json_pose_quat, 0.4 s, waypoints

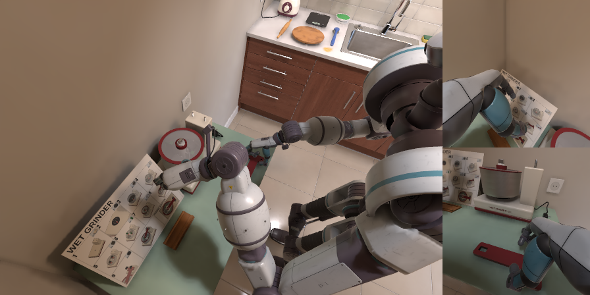R 397 -152 41, 5 41 -91, 99 -11 0, 32, tips 23 22 137, 24 95 139, 8 54 93. L 636 213 364, 49 -30 -82, -55 -84 -2, 45, tips 21 -13 153, 21 -103 155, 9 -54 93. Base. Camera 384 512 1030, 16 -56 -81, -94 -34 4
{"right": {"position": [0.397, -0.152, 0.041], "rotation": [0.139, -0.729, -0.651, -0.159], "gripper": 0.032, "thumb": [0.023, 0.022, 0.137], "index": [0.024, 0.095, 0.139], "middle": [0.008, 0.054, 0.093]}, "left": {"position": [0.636, 0.213, 0.364], "rotation": [0.076, 0.913, -0.277, 0.291], "gripper": 0.045, "thumb": [0.021, -0.013, 0.153], "index": [0.021, -0.103, 0.155], "middle": [0.009, -0.054, 0.093]}, "base": [0.000, 0.000, 0.000]}

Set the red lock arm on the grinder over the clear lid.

{"right": {"position": [0.399, -0.136, 0.016], "gripper": 0.033, "thumb": [0.023, 0.021, 0.137], "index": [0.023, 0.094, 0.139]}, "left": {"thumb": [0.022, -0.013, 0.153], "index": [0.022, -0.102, 0.155]}}
